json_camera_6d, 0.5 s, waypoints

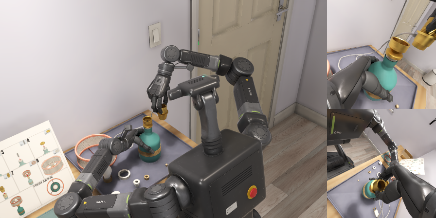R -7 -5 1558, 3 81 58, -50 52 -70, 29, tips 15 24 124, 24 69 125, 6 67 125, -10 42 56, -22 41 51. L -59 146 1646, 82 36 44, 18 58 -79, 96, tips 15 11 123, 20 -106 122, 4 -102 126, -13 -102 122, -28 -100 104. Base. Camera 1910, -3 -81 -58
{"right": {"position": [-0.007, -0.005, 1.558], "rotation": [0.868, 0.269, -0.418, -0.496, 0.518, -0.697], "gripper": 0.029, "thumb": [0.015, 0.024, 0.124], "index": [0.024, 0.069, 0.125], "middle": [0.006, 0.067, 0.125], "ring": [-0.010, 0.042, 0.056], "little": [-0.022, 0.041, 0.051]}, "left": {"position": [-0.059, 0.146, 1.646], "rotation": [0.541, -0.732, -0.414, 0.178, 0.581, -0.794], "gripper": 0.096, "thumb": [0.015, 0.011, 0.123], "index": [0.020, -0.106, 0.122], "middle": [0.004, -0.102, 0.126], "ring": [-0.013, -0.102, 0.122], "little": [-0.028, -0.100, 0.104]}, "base": [0.000, 0.000, 0.000]}

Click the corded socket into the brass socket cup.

{"right": {"position": [-0.072, -0.013, 1.533], "rotation": [0.867, 0.269, -0.419, -0.497, 0.513, -0.700], "gripper": 0.014, "thumb": [0.017, 0.049, 0.116], "index": [0.022, 0.055, 0.121], "middle": [0.005, 0.056, 0.120], "ring": [-0.011, 0.042, 0.056], "little": [-0.022, 0.042, 0.051]}, "left": {"position": [-0.059, 0.146, 1.646], "rotation": [0.539, -0.737, -0.407, 0.177, 0.572, -0.801], "gripper": 0.085, "thumb": [0.015, -0.003, 0.127], "index": [0.020, -0.105, 0.122], "middle": [0.003, -0.087, 0.126], "ring": [-0.013, -0.101, 0.123], "little": [-0.028, -0.101, 0.105]}, "base": [0.000, 0.000, 0.000]}
